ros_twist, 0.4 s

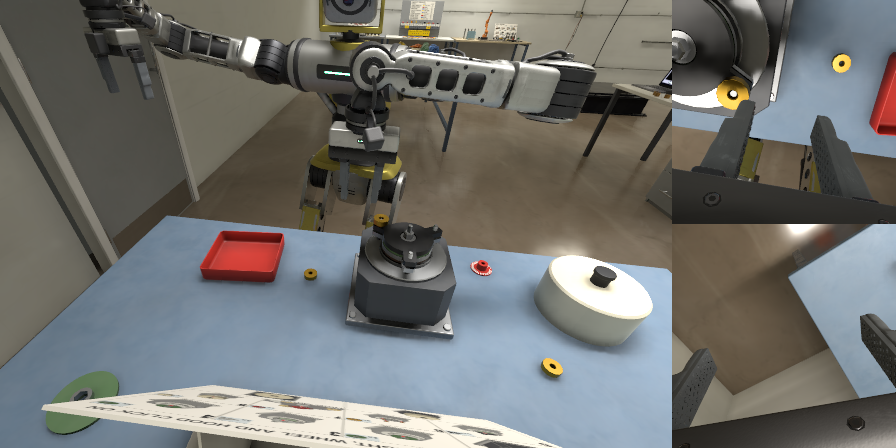R 350 -420 331, 0 0 -100, 7 100 0, 110. L 393 159 220, 0 -1 -100, 20 -98 1, 44. Base. Camera 870 303 498, -76 -30 -57, -38 92 2

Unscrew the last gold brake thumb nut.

right_twist: {linear: {x: 0.000, y: 0.000, z: 0.000}, angular: {x: 0.00, y: 0.00, z: 0.00}}
right_gripper: {position: 0.110}
left_twist: {linear: {x: -0.030, y: 0.087, z: -0.021}, angular: {x: 0.01, y: -0.01, z: -1.70}}
left_gripper: {position: 0.044}
cmd_vel: {linear: {x: 0.000, y: 0.000}, angular: {z: 0.000}}
